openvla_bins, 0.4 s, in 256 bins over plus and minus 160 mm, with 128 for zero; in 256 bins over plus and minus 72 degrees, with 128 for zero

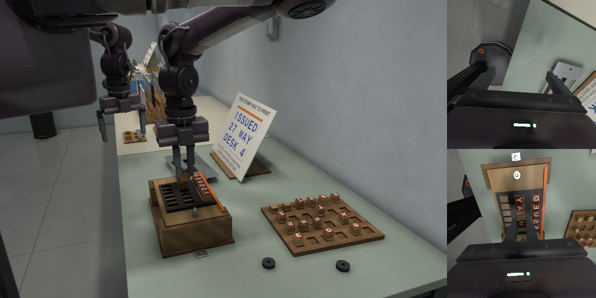R -90 51 756, 2 94 35, 95 -13 29, 17. L -306 -47 1009, 1 93 36, 82 -21 53, 110. Base. Camera 1203, -1 -93 -36

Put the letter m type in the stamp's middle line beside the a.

126 144 134 128 128 128 0 128 128 128 128 128 128 255 128 128 128
